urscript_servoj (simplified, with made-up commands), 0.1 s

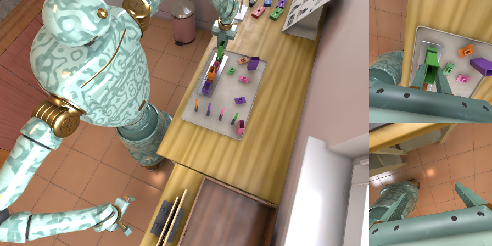R joints 8 94 -37 119 91 -64 51, 309 -450 794, 0 0 -100, 0 -100 0, 110. L joints 77 91 -77 115 116 -98 -33, 373 464 911, -1 0 -100, 100 5 -1, 23. Torso joints 291. Base. Camera 575 -253 1696, -22 30 -93, 89 44 -7
right: servoj([0.1477, 1.6439, -0.6535, 2.0834, 1.5800, -1.1249, 0.8883])
right: rq_move(0)
left: servoj([1.3433, 1.5839, -1.3517, 2.0008, 2.0279, -1.7039, -0.5752])
left: rq_move(201)
set_torso([0.291])
set_base([0.000, 0.000, 0.0000])

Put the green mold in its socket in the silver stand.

left: servoj([1.3172, 1.5880, -1.3724, 2.0076, 1.9779, -1.6353, -0.5981])
left: rq_move(208)
